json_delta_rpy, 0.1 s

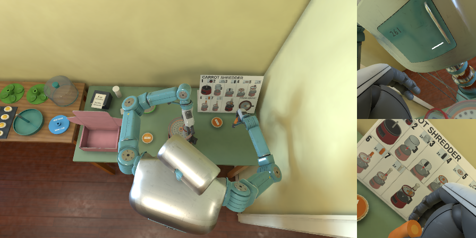R 555 -229 175, 1 0 -100, 97 26 1, 25, tips 15 25 124, 21 65 125, 4 65 125. L 338 59 350, 0 0 -100, 80 60 0, 66, tips 15 -6 125, 21 -87 126, 4 -87 125. Base. Camera -98 -29 1468, 38 12 -92, 31 -95 0

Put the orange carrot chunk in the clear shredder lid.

{"right": {"position": {"x": -0.2, "y": 1.4, "z": 1.0}, "grip": 0.11}}
